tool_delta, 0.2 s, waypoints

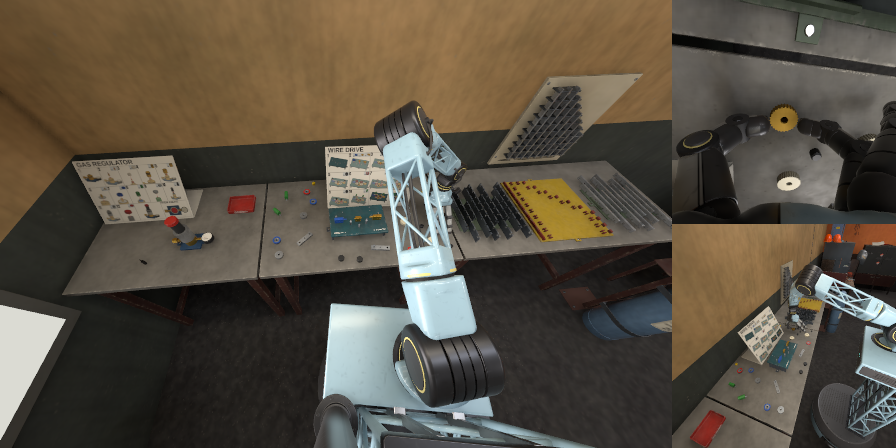R 473 909 680, 1 100 -9, 17 -9 -98, 34, tips 0 -30 158, 30 124 157, 0 27 160, -30 122 159. Base. Camera 1771, 0 83 56, 100 0 0

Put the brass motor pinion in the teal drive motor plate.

R500500499500500500498t500502500i500499501m500498500r500503497
